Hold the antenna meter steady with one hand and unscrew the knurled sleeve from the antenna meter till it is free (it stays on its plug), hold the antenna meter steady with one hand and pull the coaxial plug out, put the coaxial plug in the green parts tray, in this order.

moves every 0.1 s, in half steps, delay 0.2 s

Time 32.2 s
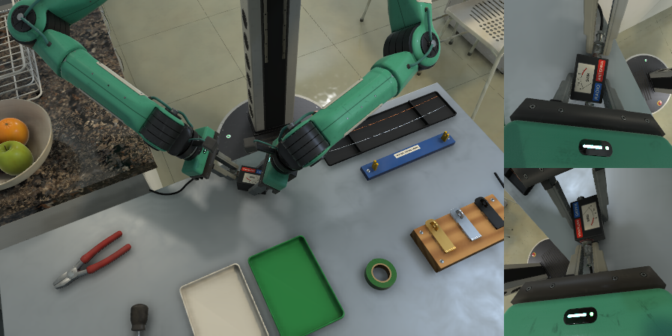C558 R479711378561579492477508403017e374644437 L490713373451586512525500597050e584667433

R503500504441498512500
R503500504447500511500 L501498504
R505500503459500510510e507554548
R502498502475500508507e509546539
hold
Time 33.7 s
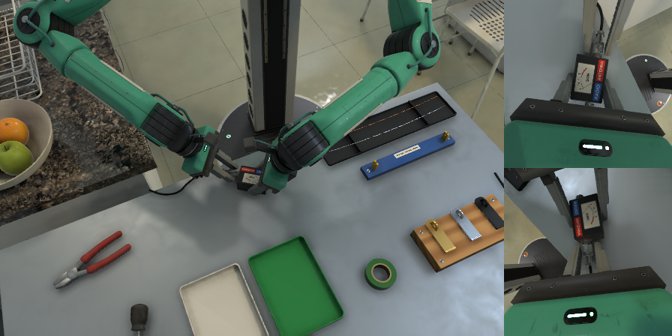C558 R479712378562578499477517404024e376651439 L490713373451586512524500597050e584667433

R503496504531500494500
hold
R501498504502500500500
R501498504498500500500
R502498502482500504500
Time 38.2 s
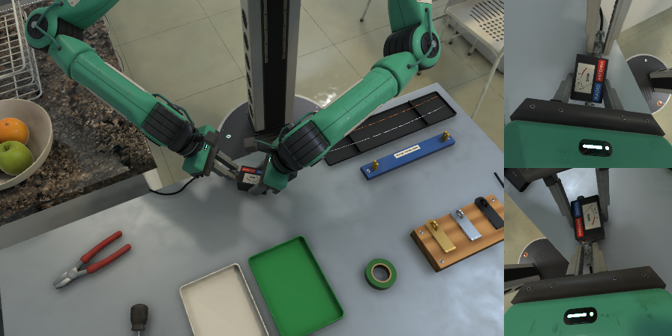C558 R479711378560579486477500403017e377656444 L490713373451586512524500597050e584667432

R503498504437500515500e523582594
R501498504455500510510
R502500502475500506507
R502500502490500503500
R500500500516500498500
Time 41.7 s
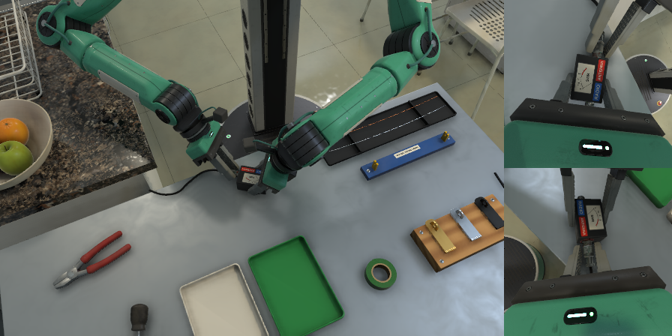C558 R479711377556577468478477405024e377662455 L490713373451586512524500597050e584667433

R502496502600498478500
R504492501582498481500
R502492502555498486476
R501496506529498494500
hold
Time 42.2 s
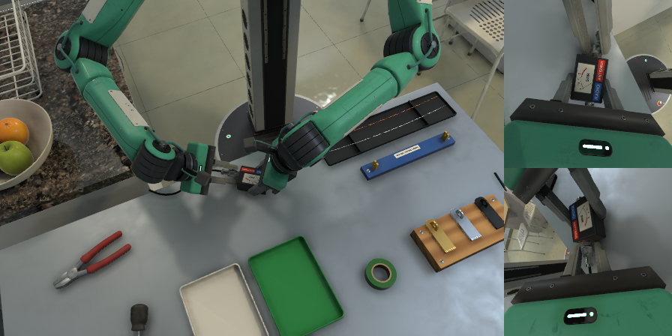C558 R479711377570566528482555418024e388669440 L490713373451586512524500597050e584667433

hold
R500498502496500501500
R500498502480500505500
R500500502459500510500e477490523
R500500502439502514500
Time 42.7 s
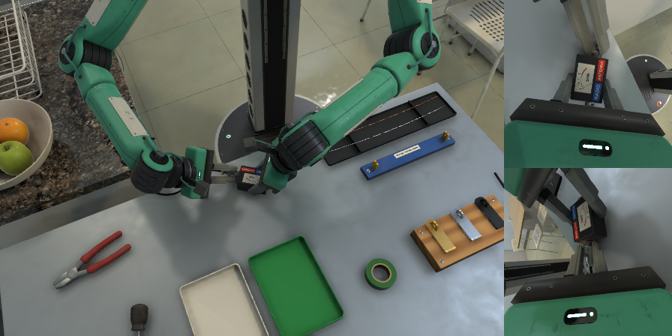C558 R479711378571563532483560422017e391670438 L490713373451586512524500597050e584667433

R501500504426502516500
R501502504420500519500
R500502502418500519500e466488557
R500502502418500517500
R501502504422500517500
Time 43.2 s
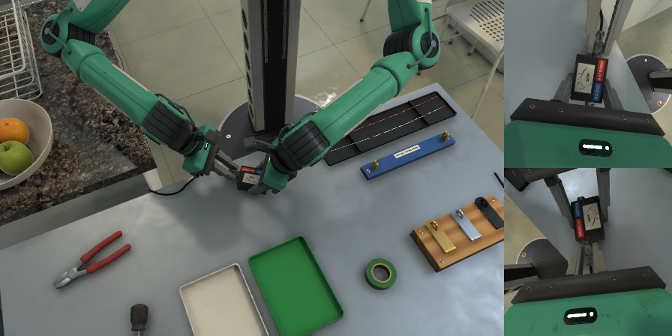C558 R479711378559579484477498403017e380664449 L490713373451586512524500597050e584667433

R501500504439500514500
R501500504461500509510
R500498502478500505507
hold
hold
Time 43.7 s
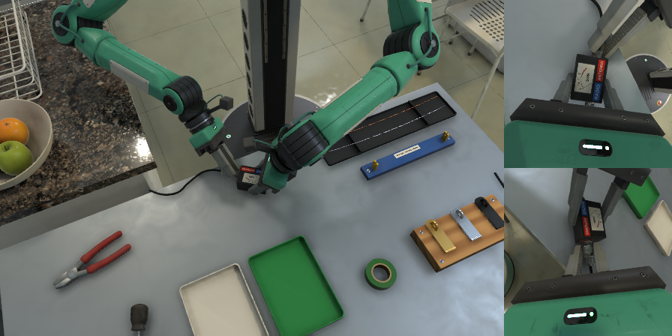C558 R479711378550565443481444420027e379670467 L490713373451586512525500597050e584667432

R503500504
hold
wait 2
R502498500527500494500
R502498500557498488500
R498500498573498486500e494456412
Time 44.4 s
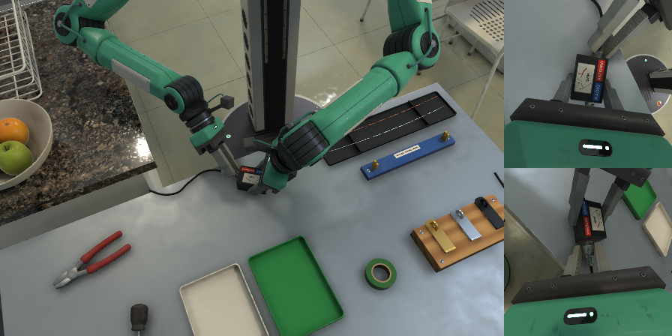C558 R480711378550566444481445419024e380671468 L490713373451586512524500597050e584667433

R498500500580500483500e521500436
R500496502588500480500e543528444
R503496504598498478500
R502494502596498479500
R502492502572498484500
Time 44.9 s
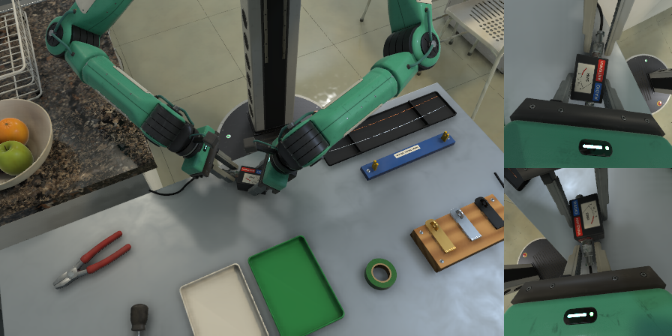C558 R479712378563578499477517404024e381667450 L490713373451586512524500597050e584667432

R503494504545498490476
R503496504520500495500
hold
R500498502500500500500
R500498502492500503500
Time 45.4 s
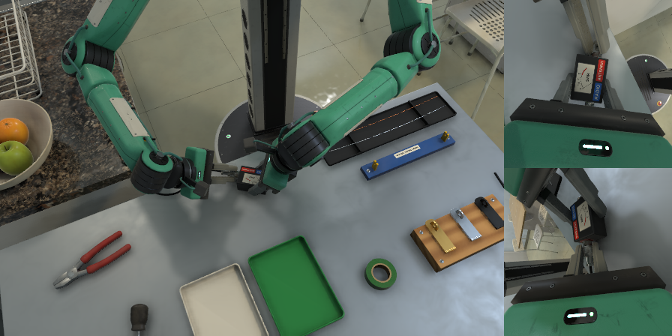C558 R479711378571562534483562423017e392672439 L490713373451586512524500597050e584667433

R500498502473500506500
R500498502451502511500
R500500502431502516500e460482544
R498500502420500517500
R498500502418500519500
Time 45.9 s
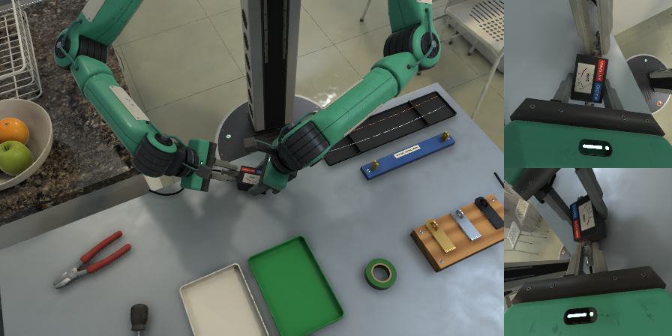C558 R479711378567573516479538410017e387669442 L490713373451586512524500597050e584667433

R500500502418500519500
R500500502420500517500e488516570
R501498504428500516500
R501498504447500511500
R503498504467500509510
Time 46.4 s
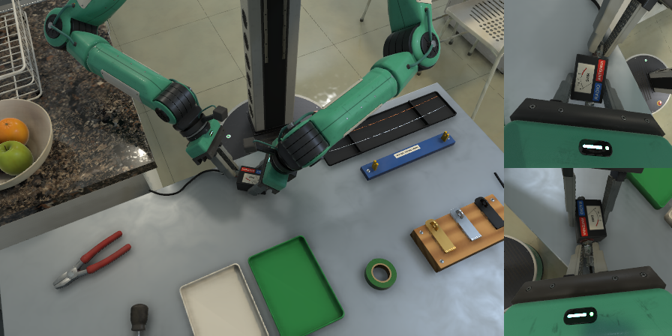C558 R479711378553573457479462410017e378666459 L490713373451586512525500597050e584667432

R502498502484500504507
R500498502
hold
R500500502512500498500
R502500502537500493500
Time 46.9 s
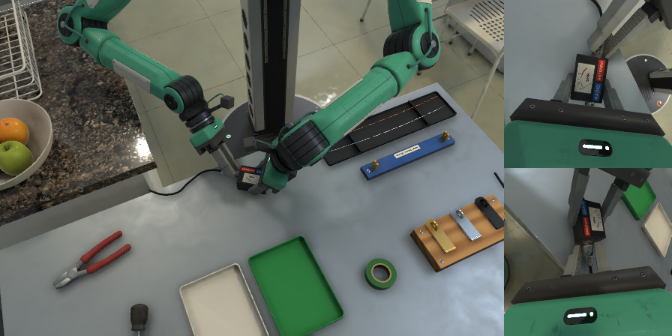C558 R479711378550564442481442420024e381673470 L490713373451586512524500597050e584667432

R502500500561500488500
R500500500576500483500e501466417
R500498502584500480500e520494429
R501496504592498479500
R503496504602498478500
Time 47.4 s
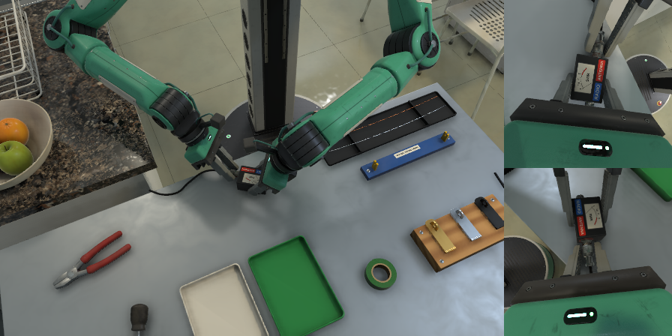C558 R479711377557579476477488403024e379666456 L490713373451586512524500597050e584667433

R502492502588498480500
R504494501563498485476
R503496504533498491500
R500498502512500496500
hold
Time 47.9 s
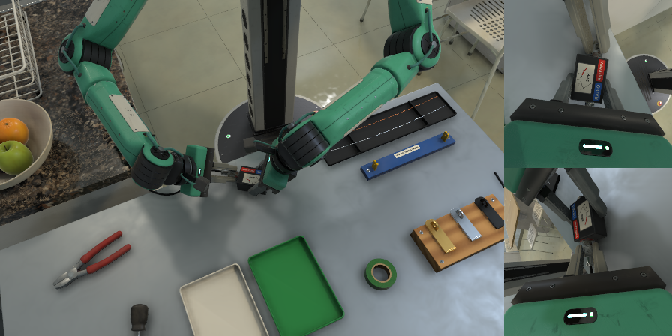C558 R479711378571563532482560422017e390671439 L490713373451586512524500597050e584667432

hold
R502498502484500504500e497500508
R502498502463500509500
R501500504441502512500
R501500504428502516500
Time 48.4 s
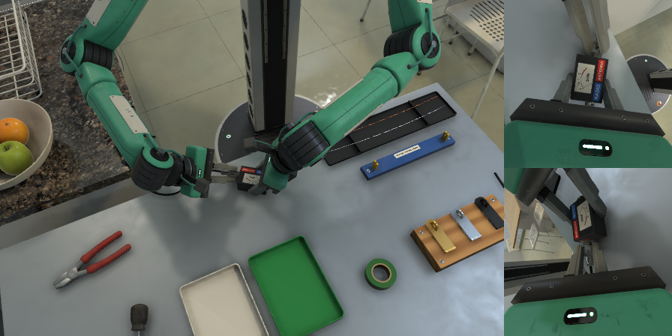C558 R479711378570566529482555419017e391671439 L490713373451586512524500597050e584667433

R499500504420500519500e457478550
R500500502418500519500
R500500502418500517500
R500500502420500517500e494524575
R501498504435500515500
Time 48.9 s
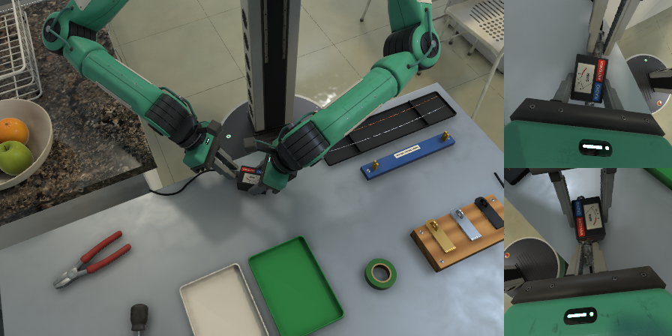C558 R479711378557578474477485404017e379665452 L490713373451586513525500597050e584667433

R503498504455500510510
R502496502475500506507
hold
R502500502520498497500
R502502502547498489500
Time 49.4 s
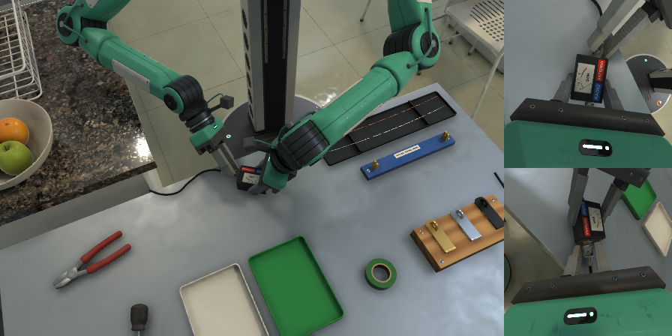C558 R479710378550564442481443420024e381672469 L490713373451586512524500597050e584667432

R500502498567500487500
R498500500579500485500e510480424
R500496502586500482500
R503496504596498479500e547524431
R503496504600498476500
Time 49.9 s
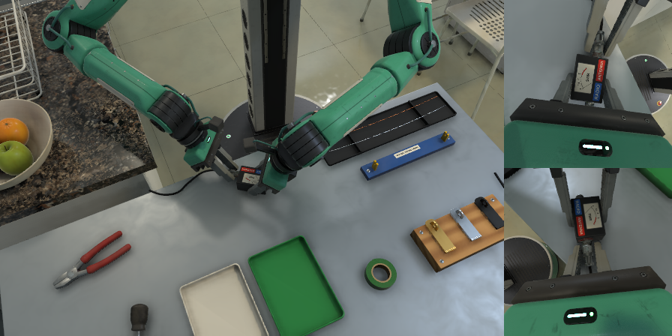C558 R479711377558579481477493403024e379665454 L490713373451586512524500597050e584667433

R503494504580498481500
R502494502553498489500
R503496504527498494500
hold
R501498504
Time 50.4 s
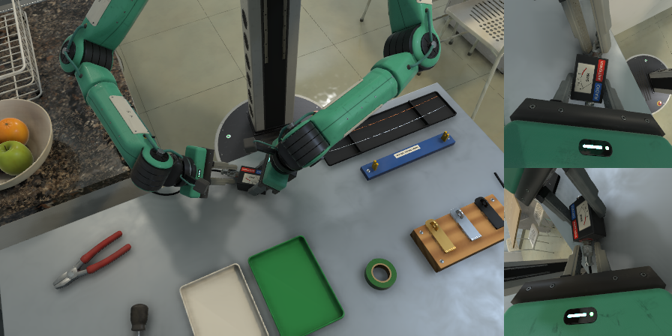C558 R479711377571562533483561422024e391671439 L490713373451586512524500597050e584667433

hold
R500498502500500500476
hold
hold
hold
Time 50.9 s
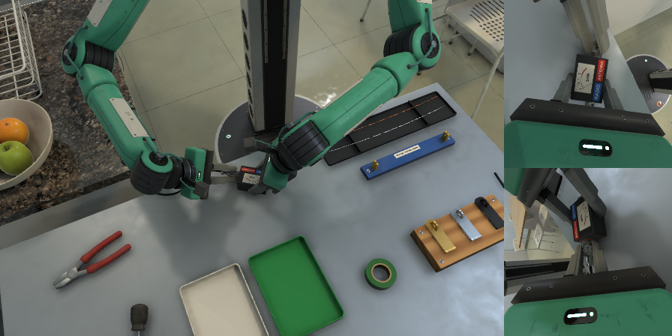C558 R479711378571561534483562423017e392672438 L490713373451586512524500597050e584667433

R502498502494500503500
R502498502478500505500
R500498502457500510500
R501500504437502515500
R501500504424502517500e455478551
R499500504420500517500
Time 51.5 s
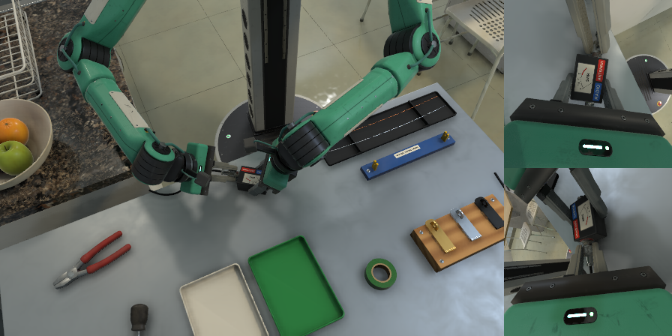C558 R479711378568569523481547414017e388669441 L490713373451586512524500597050e584667433

R500500502418500517500
R500500502418500517500e483506567
R500500502424500517500
R503498504441500514500
R503498504461500509510
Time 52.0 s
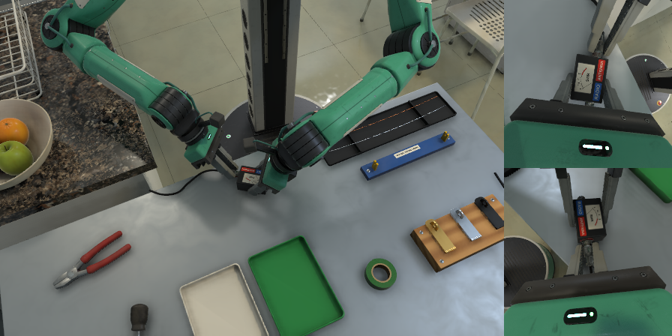C558 R479711378555576465478472406017e378665457 L490713373451586512525500597050e584667432

R502498502480500505507
hold
R500498502
R500500502504500499500
R500500502527500494500
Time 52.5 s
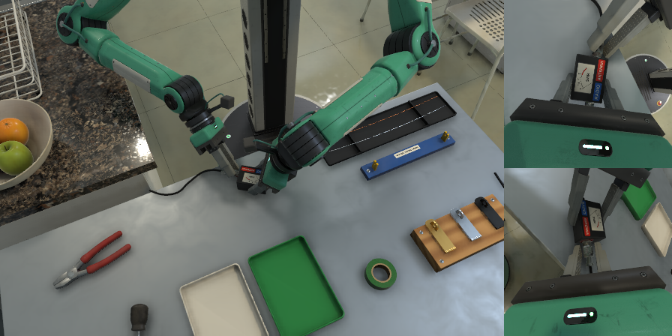C558 R479711378550565442481442420024e381672469 L490713373451586512524500597050e584667433

R500500502555500488500
R500500500572500484500
R500498500580498483500e514488425
R500496502588498482500
R503496504598498478500
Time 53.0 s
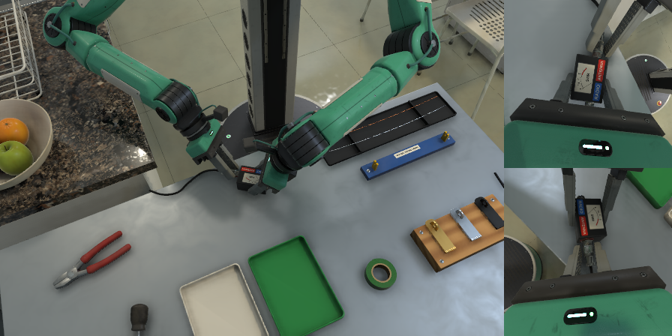C558 R479711378555576466478475406024e378665456 L490713373451586512524500597050e584667433

R502494502594498479500
R504492501572498482500
R503494504545498490476
R501498504520498497500
R501498504506500499500
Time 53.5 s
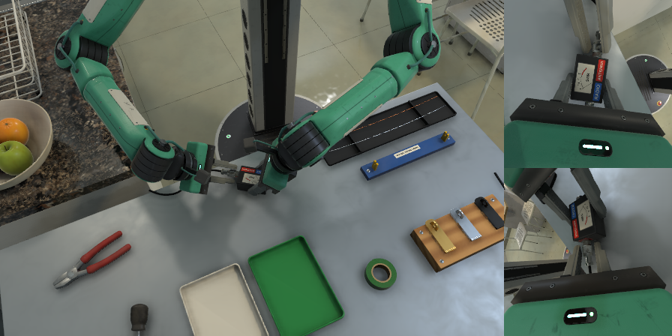C558 R479711377570566528482554418024e389670440 L490713373451586512524500597050e584667433

Re508508501
R500498502490500503500
R500498502473500506500
R500500502451500511500
R501500504431502516500
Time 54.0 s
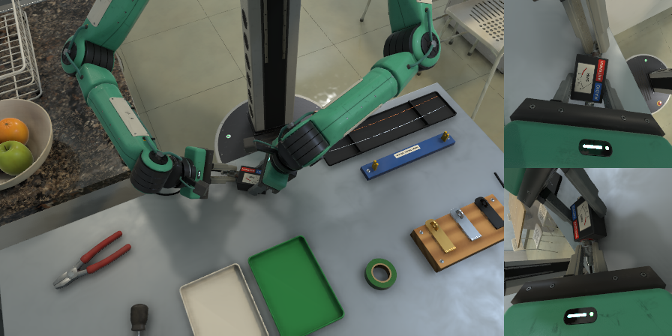C558 R479711378570563533483560422017e391671439 L490713373451586512524500597050e584667433

R501500504422502517500
R500502502418500517500e459482556
R500502502418500519500
R500502502420500519500
R501500504428500516500e503534576
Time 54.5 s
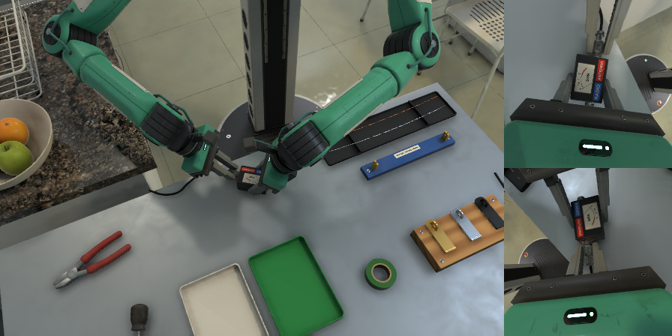C558 R479711378560579486477499403017e380665451 L490713373451586512524500597050e584667432

R501500504445500512500
R503498504467500509510
R502498502486500504507
hold
hold
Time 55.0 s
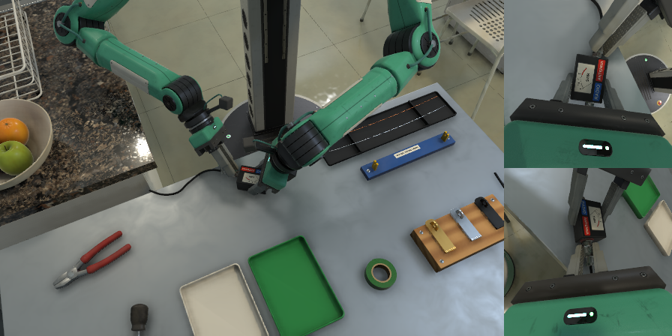C558 R479711378550565443481444420021e380672469 L490713373451587512525500597050e584667432

R500500502510500499500
R500500502535498493500
R502500500561498488500
R500500500576500483500e501466417
R500498502582500483500e521496432
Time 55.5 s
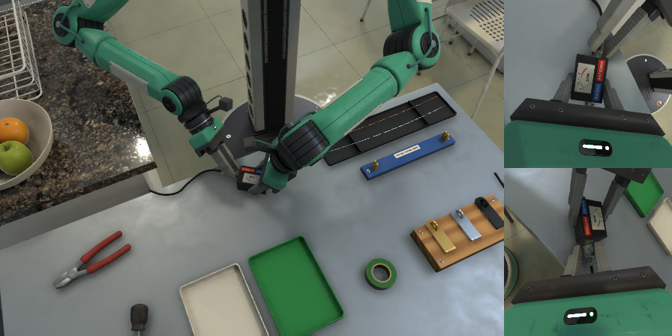C558 R479711378551569450480453414024e379669464 L490713373451586512524500597050e584667432

R501496504590498479500
R503496504600498478500
R502492502590498479500
R502494502565498485476
R502496502535498493500
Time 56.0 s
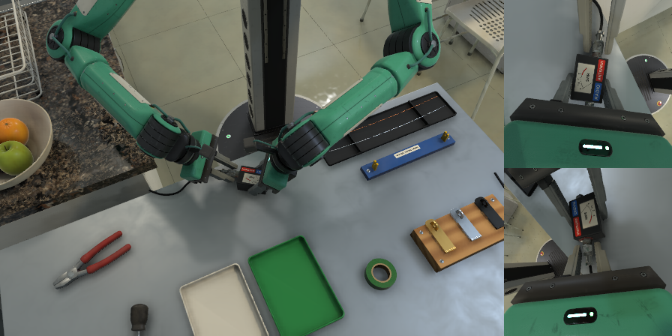C558 R479711378566575511478533408024e385667444 L490713373451586512524500597050e584667432

R503498504514498498500
hold
hold
R500498502486500504500e497502508
R500498502465500507500
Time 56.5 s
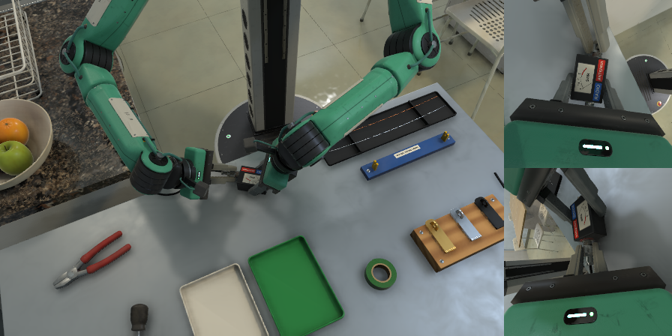C558 R479711378571562534483562423017e391671438 L490713373451586512524500597050e584667433

R501500504445502512500
R501500504428502516500
R501500504420500517500
R500500502418500517500e463484556
R500500502418500517500
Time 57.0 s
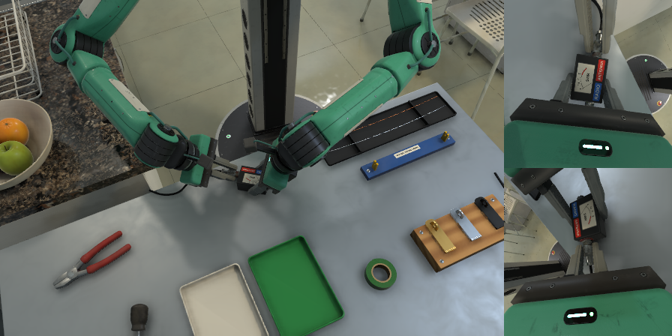C558 R479711378565576506478526406017e383667446 L490713373451586512524500597050e584667433

R502500502420500517500
R503498504433500515500
R503498504453500511510
R502498502473500506507
hold
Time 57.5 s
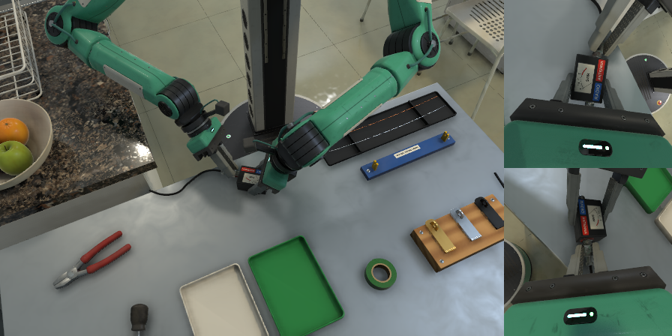C558 R479711378552570450480453414017e378668464 L490713373451587513525500597050e584667432

hold
hold
R501498504
hold
hold
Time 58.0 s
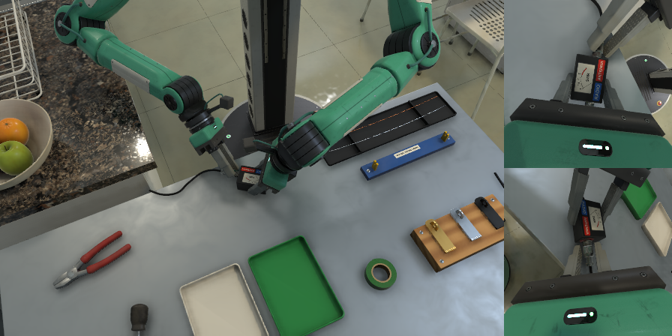C558 R479711378550565442481443420024e380671469 L490713373451586512524500597050e584667432

R502500502504500499500
R502500502527500494500
R502500502553498489500
R498500498571498486500e494460416
R498498500579500485500e517490431
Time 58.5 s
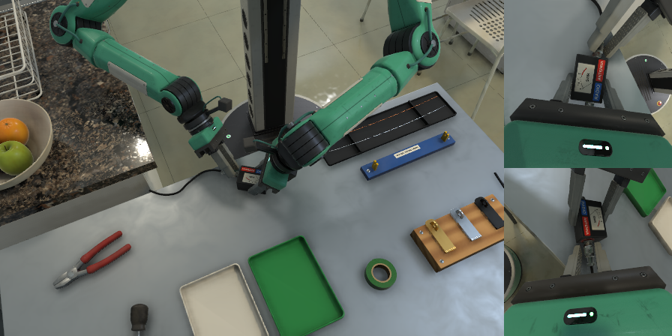C558 R479711378552570452479455413024e379669465 L490713373451586512524500597050e584667432

R500496502586500482500
R503496504594498479500
R502494502592498479500e560534435
R502494502572498484500
R503494504545498490476
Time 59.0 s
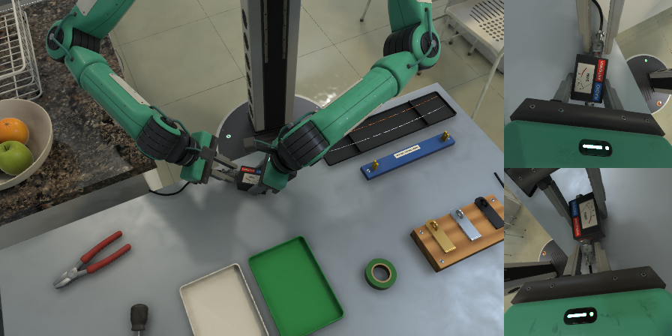C558 R479711378566574512479534408024e383666446 L490713373451586512524500597050e584667433

R501496504520498495500
hold
hold
R502498502
hold
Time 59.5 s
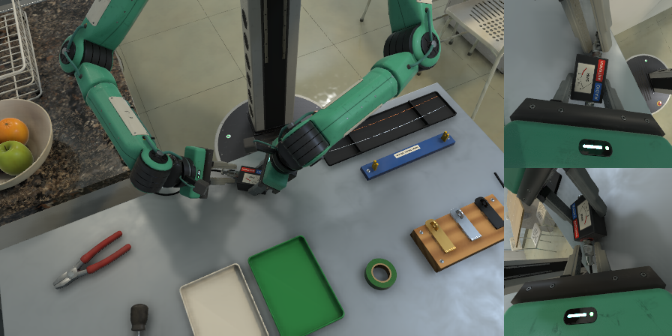C558 R479711378570563533483560422024e391671439 L490713373451586512524500597050e584667433

hold
hold
R502498502492502501500
R502498502473502506500
R501498504453502511500
R501500504435502513500
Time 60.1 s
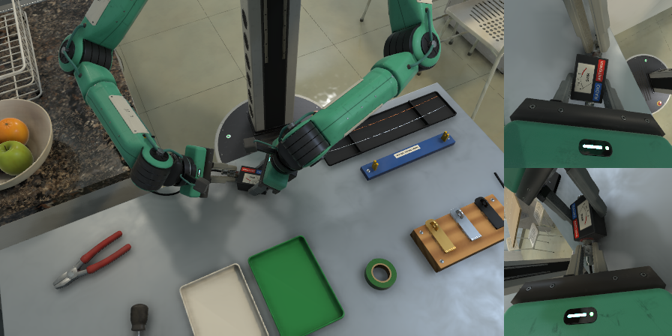C558 R479711378570565530482556419017e390671439 L490713373451586512524500597050e584667433

R500500502424500517500
R500500502420500517500e463482552
R500500502422500517500
R501500504422500517500
R503500504430500516500
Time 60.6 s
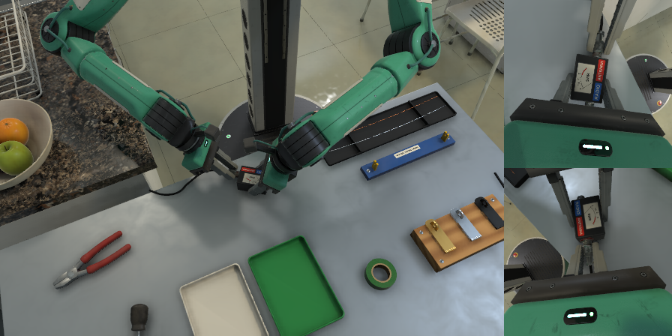C558 R479711378558578479477491403017e379664451 L490713373451586512525500597050e584667432

R503498504449500511500
R503498504471500508510
R502498502486500504507
hold
hold
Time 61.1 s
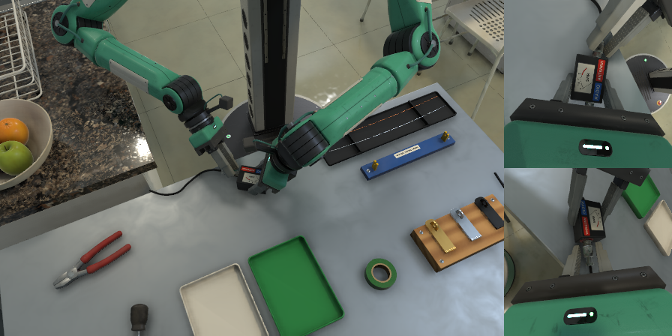C558 R479710378550566444481445419026e379670467 L490713373451586512525500597050e584667432

R500500502510498499500
R502500502535498493500
R500500500559500488500e492460424
R498500498574500484500e506478428
R500498502582500483500
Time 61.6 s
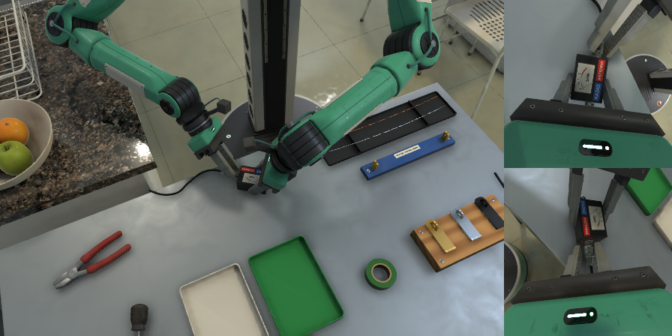C558 R479711378553572455480460411024e378667462 L490713373451586512524500597050e584667432

R503496504590498479500e541518434
R502496502598498478500
R502494502584498480500
R502494502559498486476
R503496504533498493500
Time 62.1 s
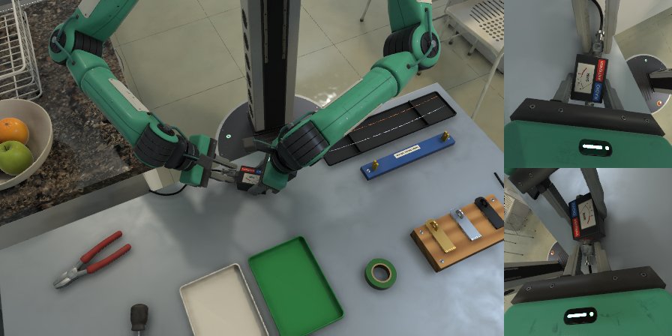C558 R479711377567572518480541411024e385667444 L490713373451586512524500597050e584667432

hold
hold
hold
R501498504484500504500
R501498504465500509500
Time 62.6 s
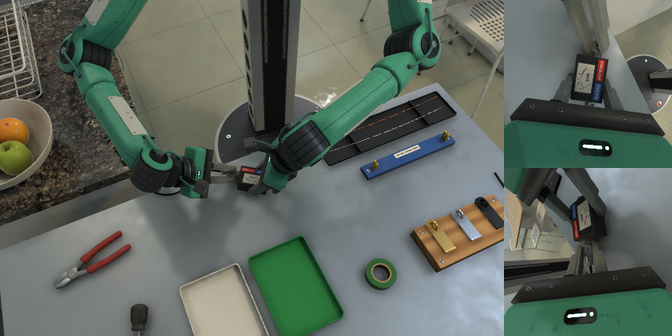C558 R479711378571563533483560422017e391670438 L490713373451586512524500597050e584667433

R501500504445502512500
R501500504430502516500e460480544
R501500504424500517500
R500500502422500517500
R500500502422500517500
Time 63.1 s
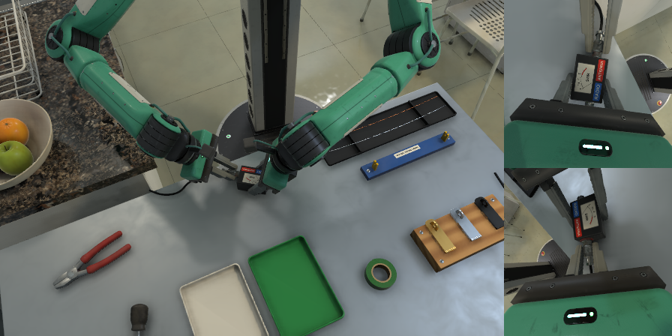C558 R479711378563578499478516404017e383666446 L490713373451586513525500597050e584667432

R500500502422500517500e493522570
R503498504437500515500
R503498504457500510510
R502498502477498505507
hold
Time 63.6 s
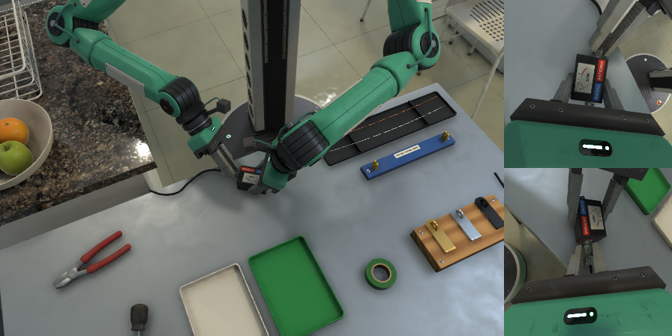C558 R479711378551569448480451415017e378668463 L490713373451586513525500597050e584667432

R500500502498500500500
hold
R502500502520500497500
R502498502547500491500
R498500498567500487500
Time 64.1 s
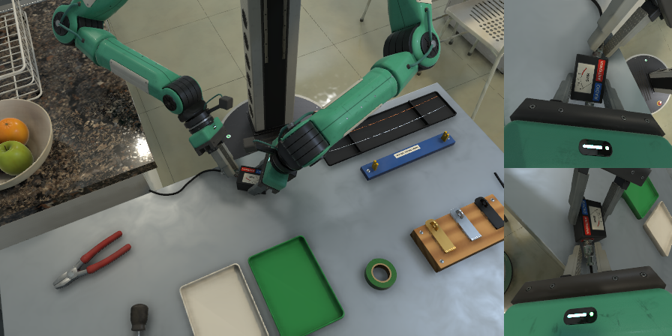C558 R479711378550566445481446418024e379670468 L490713373451586512524500597050e584667432

R498500500578500483500e510482430
R500496502584498480500
R503496504594498479500e549526435
R502494502594498479500
R504494501574498484500
